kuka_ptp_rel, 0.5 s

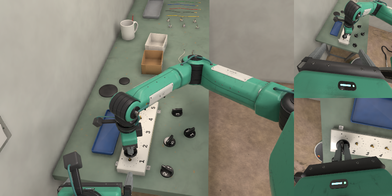R joints 76 42 -70 105 -97 103 41, 573 -196 82, 0 0 -100, 33 -94 0, 8. L joints 75 33 -43 106 -81 80 -11, 564 46 309, 11 -78 -62, -99 -15 2, 110. Torso joints 569. Camera 400 324 842, 14 -71 -69, -98 -17 -3

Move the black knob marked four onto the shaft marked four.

R: PTP_REL {A1 -2.40, A2 14.43, A3 2.71, A4 5.07, A5 2.02, A6 -1.27, A7 -9.05}
R: GRIP(0.0)
L: PTP_REL {A1 -0.04, A2 0.05, A3 0.03, A4 -0.04, A5 0.04, A6 0.00, A7 -0.08}
